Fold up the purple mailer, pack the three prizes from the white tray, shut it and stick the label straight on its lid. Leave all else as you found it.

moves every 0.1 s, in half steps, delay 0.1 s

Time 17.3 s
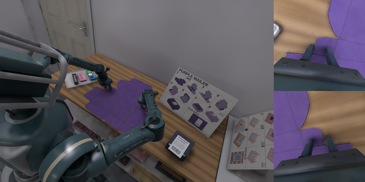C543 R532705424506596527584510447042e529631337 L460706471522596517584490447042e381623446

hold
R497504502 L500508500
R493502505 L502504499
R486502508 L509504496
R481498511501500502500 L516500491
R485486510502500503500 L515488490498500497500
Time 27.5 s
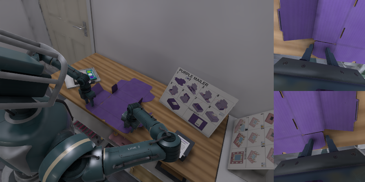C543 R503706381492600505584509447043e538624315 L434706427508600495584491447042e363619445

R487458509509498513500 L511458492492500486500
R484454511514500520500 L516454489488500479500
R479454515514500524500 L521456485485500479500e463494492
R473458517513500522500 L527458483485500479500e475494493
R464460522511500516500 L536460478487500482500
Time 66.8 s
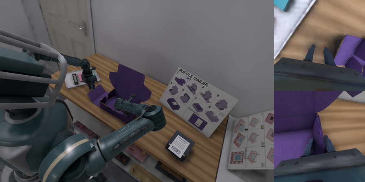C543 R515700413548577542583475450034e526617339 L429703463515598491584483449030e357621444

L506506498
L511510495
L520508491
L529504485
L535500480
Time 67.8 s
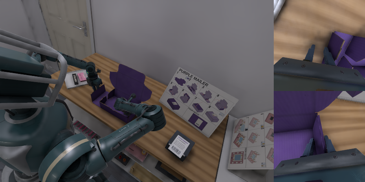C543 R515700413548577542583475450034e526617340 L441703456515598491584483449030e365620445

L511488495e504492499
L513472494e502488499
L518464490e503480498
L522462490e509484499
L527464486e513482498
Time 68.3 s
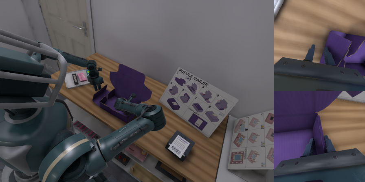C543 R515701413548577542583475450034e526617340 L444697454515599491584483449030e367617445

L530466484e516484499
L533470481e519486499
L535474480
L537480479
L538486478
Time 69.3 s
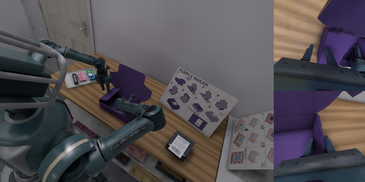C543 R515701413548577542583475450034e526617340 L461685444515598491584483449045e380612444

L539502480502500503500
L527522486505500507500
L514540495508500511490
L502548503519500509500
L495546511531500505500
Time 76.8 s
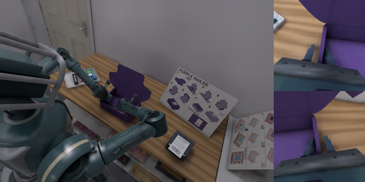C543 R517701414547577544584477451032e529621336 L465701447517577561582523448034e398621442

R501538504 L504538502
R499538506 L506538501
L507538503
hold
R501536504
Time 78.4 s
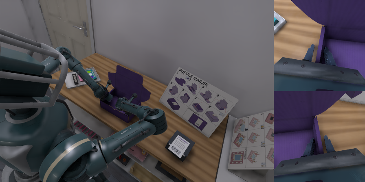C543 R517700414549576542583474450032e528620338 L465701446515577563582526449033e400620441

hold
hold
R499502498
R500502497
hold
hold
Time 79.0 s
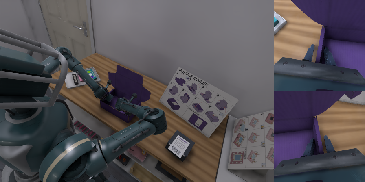C543 R517700414549576542583474450032e528620338 L465701447515576563582526450033e400620441

hold
R488460501500500500508 L508458490500500500507
R478418503500500500494e495450493 L511414480501500502537
R477400502501494502500e497438482 L501398480499506506500e484436494
R486408498500486503500e508444465 L483414490495516513500e463438496
R509426491499468506500e525460431 L460444509491532526500
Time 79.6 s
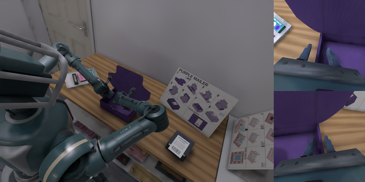C543 R514686414548576543584475451028e527611335 L466686443515577563581527448056e399611440

R527446486499452508500e537476403 L436476523486546536500
R537458484498444511500e538488393 L426492537486552539500
R537464484498442511500e529496402 L427498546486554536500
R537468484500446510500 L437504556487554531500
R536468485500448510500 L447510564487554526500
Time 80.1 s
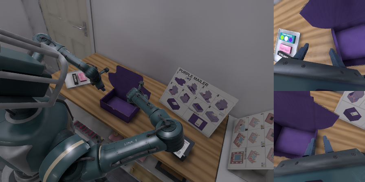C543 R520671410521580557598482491026e535605312 L450678450513587547543538418070e376603442

R536468485499448508500 L453514572487554524500
R534468486499448508500e514544464 L457516581489556520500
R532468487499446508500e512550482 L458520586488558518500e454538500
R535466490500444510500e507538507 L455520590487560519500e471540503
R533462499500442510500e501522533 L452520592487562519500e491528504
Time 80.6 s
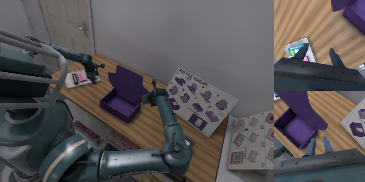C543 R530661406485581557592490537026e539613299 L437682470515595529489531405070e358610442

R532462504500440510500 L452520592488562518500
R529464507500444510500 L454520588488560518500
R527466508499450508500 L459516580490554517500
R525470507500456507500 L462514575491550516500
R515482504501472504500 L465512568492544513500
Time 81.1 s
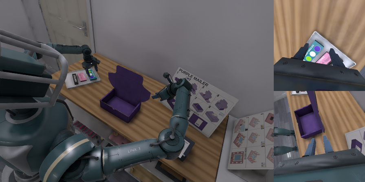C543 R538651407451578540562499578026e537617316 L425687494509599509437513423070e361617444

L467512565492540513500
R503500498 L469510561494540512500
L478506542496528508500
hold
L496500505501502502500
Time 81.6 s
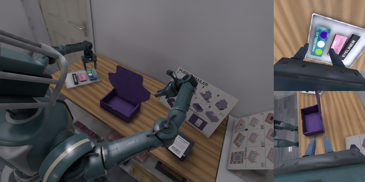C543 R540649408445577534552500585026e534617324 L416690510501600499414500450070e378624446

R500500500
hold
hold
L500526500
L500562500e508524501
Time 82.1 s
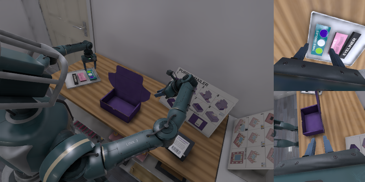C543 R540649408445577534552500585026e534617324 L416690510500600500413500450070e379625446

L502574499
L500560500
L500536500
hold
L500502500
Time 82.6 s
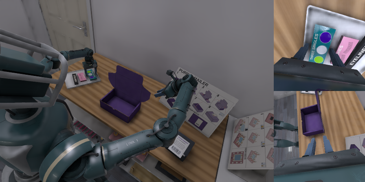C543 R540649408445577534552500585026e534617324 L416705510500600500413500450070e382632446

L500500500500500500497
hold
L500500500500500500497
hold
L500500500500500500497
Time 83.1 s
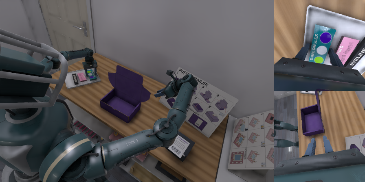C543 R540649408445577534552500585026e534617324 L416705510500600500413500450065e382632446

hold
L500500500500500500497
hold
L500500500500500500497
hold
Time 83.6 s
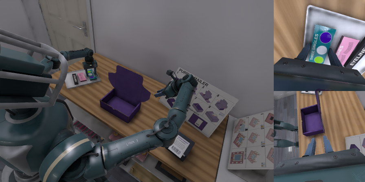C543 R540649408445577534552500585026e534617324 L416705510500600500413500450056e382632446

L500500500500500500497
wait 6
L497500500
hold
hold
hold
L502454499
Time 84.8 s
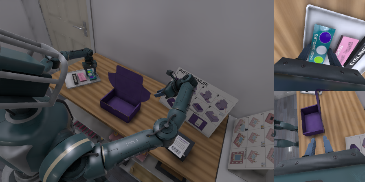C543 R540649408445577534552500585026e534617324 L415705510500600500413500450056e381632446

L504412492
L512406465502494499500e448434502
L523432435500490500500e442438497
L531460415498488501500
L536480404498486501500
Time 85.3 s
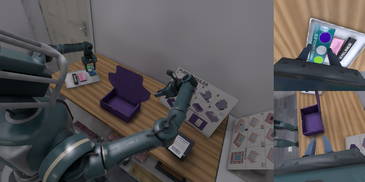C543 R540649408445577534552500585026e534617324 L418688503500600501415501447056e372620446

L538488398499484498500
L538488398499484498500e477480494
L539490399498484501500e491476494
L541490398498484501500e499480496
L541490398499486498500e505482497
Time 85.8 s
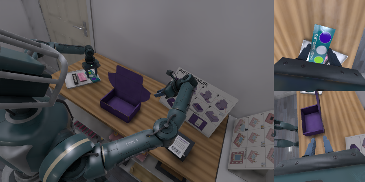C543 R540649408445577534552500585026e534617324 L429683476500600501423500436056e363613444

L541488398499486498500
L542488400498484501500
L548490405498484501500
L561494413499486498500e558480499
L574496421499488498500e574480497
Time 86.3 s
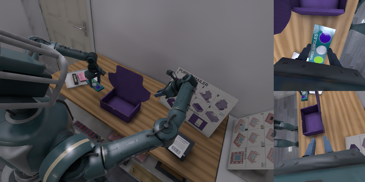C543 R540649408445577534552500585026e534617324 L441680449500600501433500426056e368608443

L583498434500488500500e590486493
L590500444500488500500e597494488
L597502450499490498500e599500482
L600502454499490498500e600504476
L598504456500490500500e600508469
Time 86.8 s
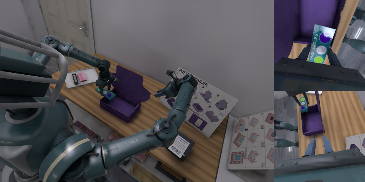C543 R540649408445577534552500585026e534617324 L464680432500600501442500419056e392605441

L594510456500492500500e592514465
L572538467499494498500e575528472
L548568478500496497500
L523592491
L507600500500498500500
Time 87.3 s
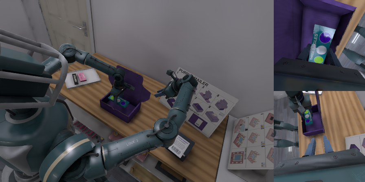C543 R540648408445577534552500585026e534617324 L486688422500600500448500415056e415611433

L500576503e513540498
L498544501
L500516500
L498506501502500499516
hold
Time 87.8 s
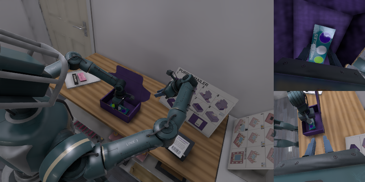C543 R540649408445577534552500585026e534617324 L486705422500600500449500414056e418621432

hold
L500500500
hold
hold
L490456507500500500497
L478412513
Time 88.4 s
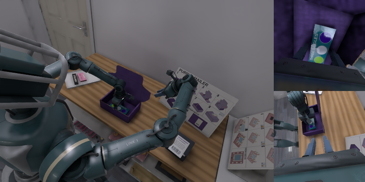C543 R540649408445577534552500585026e534617324 L486705422500600501449501414072e418621432

L461402520500502500497e448442519
L442420526498506501500e434446521
L424448534498508501497e419462527
L408472543498510501500e406478529
L402484544498512501500e399488527
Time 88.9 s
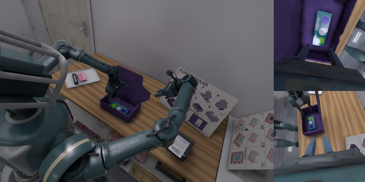C543 R540649408445577534552500585026e534617324 L474684428501600500445501416063e402608438

L402486544500512500500e397494521
L403488550501512502500e400498514
L407494555500512503500e405506508
L414500565498514501500e412512503
L420506573500514500500e421516499
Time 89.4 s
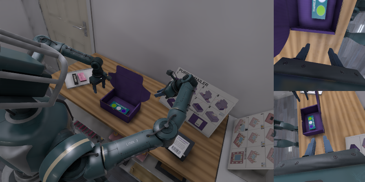C543 R540649408445577534552500585026e534617324 L447681441500600500436500423063e375606443

L427510580501514502500
L432512584501516502500
L437514588500516500500
L437516588500516500500e465516495
L436516586501516502500e472512495
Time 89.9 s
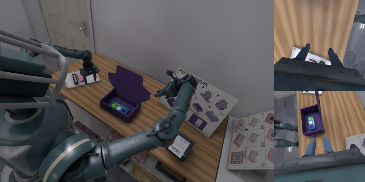C543 R540649408445577534552500585026e534617324 L427683463501600500426500433063e357612442

L436514586501516502500e478514496
L436516586500516500500e484518499
L437516588500516500500e493518500
L437516588503516500500e502514503
L440514581503514500500
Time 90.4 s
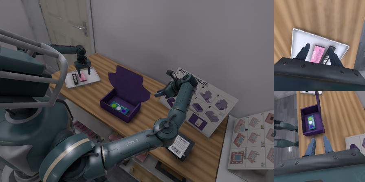C543 R540649408445577534552500585026e534617324 L409688487500600499417500444063e352617442

L462508551
L487504516500504500500
hold
hold
hold
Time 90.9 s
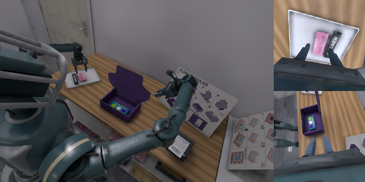C543 R540649408445577534552500585026e534617324 L401690498501600500413500451063e353619442

hold
L509534484
L515568470
L513574476
L506556491
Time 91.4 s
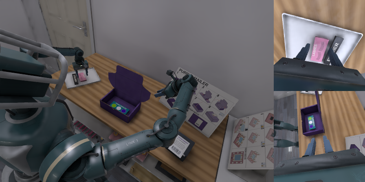C543 R540649408445577534552500585026e534617324 L403699494500600500413500450063e353621443

L502530499
hold
hold
L500500500500500500497
hold
hold
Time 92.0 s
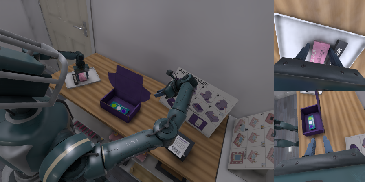C543 R540649408445577534552500585026e534617324 L403705493500600500413500450062e354624443

L500500500500500500497
hold
L500500500500500500497
hold
L500500500500500500497
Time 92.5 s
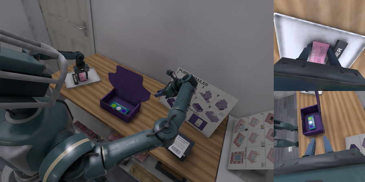C543 R540649408445577534552500585026e534617324 L403705494500600500413500450054e354624443

hold
L500500500500500500497
hold
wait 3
L500456497e492476496
L504414492e484458491
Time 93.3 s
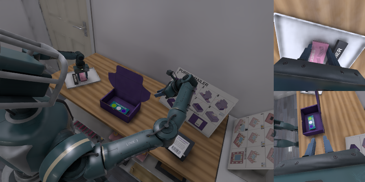C543 R540649408445577534552500585026e534617324 L403705494500600500413500450049e354624443

L520408473500494500500e483460490
L538430449500490500500
L554456431500486500500
L560476419500484500500
L564486416498484501500
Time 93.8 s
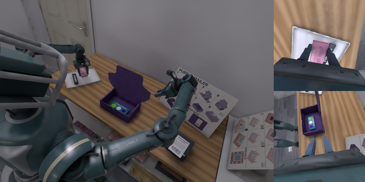C543 R540649408445577534552500585026e534617324 L411686484501600500417501445049e351615441

L564488416498484501500e525482504
L564488416500482500500e532478504
L562486415500482500500e537476504
L564488416499484498500
L566488417499484498500
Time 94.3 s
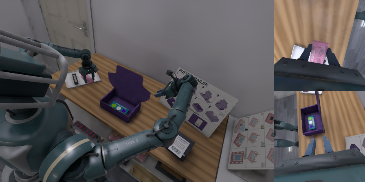C543 R540649408445577534552500585026e534617324 L428682461500600501426500432049e358611442

L569490420498484501500
L576492427498486501500e574478502
L582496435500488500500e584480498
L588498441499488498500e590486493
L593500447499490498500
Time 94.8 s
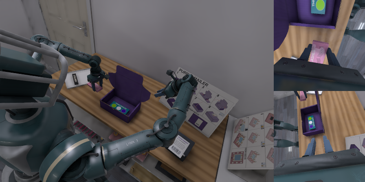C543 R540649408445577534552500585026e534617324 L448679440500600501436500423049e376606443

L594502453500492500500
L594502453500492500500
L594502453500492497500e594504471
L596502455500492497500e591502463
L594508456500492500500
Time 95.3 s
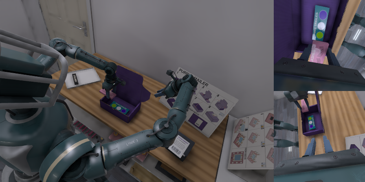C543 R540649408445577534552500585026e534617324 L474680427500600500443500418049e402606437

L580530461500492500500
L563554471
L534578486500498497500
L510590498e521548495
L498572501e510530498
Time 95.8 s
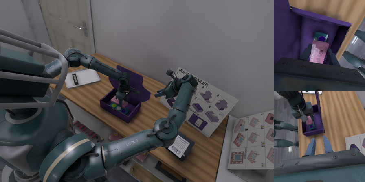C543 R540649408445577534552500585026e534617324 L493691418500600500448500415049e422615429

L498544501e504520499
L500518500
L500506500500500500516
hold
hold
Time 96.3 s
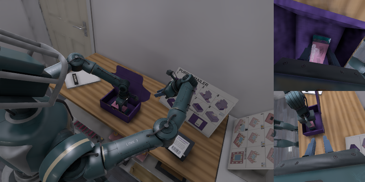C543 R540648408445577534552500585026e534617324 L493702418500600500448500415053e424620428

hold
hold
hold
L478464513500500500497
L453430528
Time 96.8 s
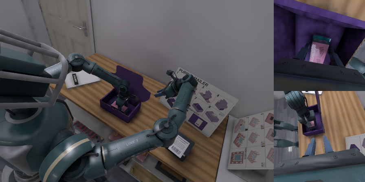C543 R540649408445577534552500585026e534617324 L492702418500600500448500415065e424620428

L438420536500500500497e431442534
L429432538500504500500e424446531
L420452539498508501497
L409472541500510503500
L405484542501512502497
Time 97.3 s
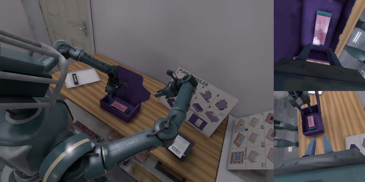C543 R540649408445577534552500585026e534617324 L473684428501600500445500417056e405608437

L405486542500512500500e401488523
L404488545498512501497e401492516
L407490548498512501500e405502510
L410496553500514503500e404508506
L412500556501514502500e412510500
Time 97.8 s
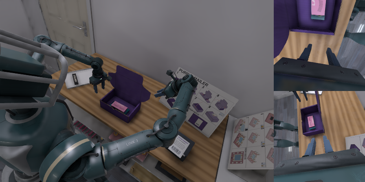C543 R540649408445577534552500585026e534617324 L448681440501600500435500424050e378606443

L417504563500516500500e419514496
L419510566500516500500
L422514569501516502497
L423514571501516502497
L423514571500516500500
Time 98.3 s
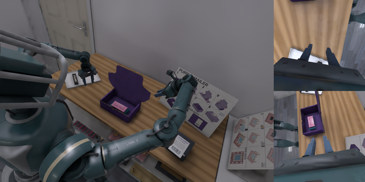C543 R540649408445577534552500585026e534617324 L425683458501600500425501434047e355611442

L424514570500516500500e455518488
L424514570501516502500e462512488
L424512570501516502500e468514489
L423514571500516500500e470516489
L423514571500516500500e478522493
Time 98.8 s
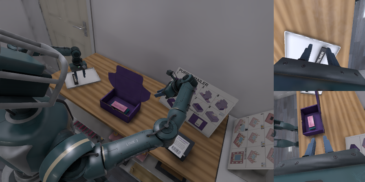C543 R540649408445577534552500585026e534617324 L404687477500600500416500446047e343616438

L424514570501516502500e481526494
L431514565501514502500e490518497
L455508541500510500500e497508500
Le500500500
hold
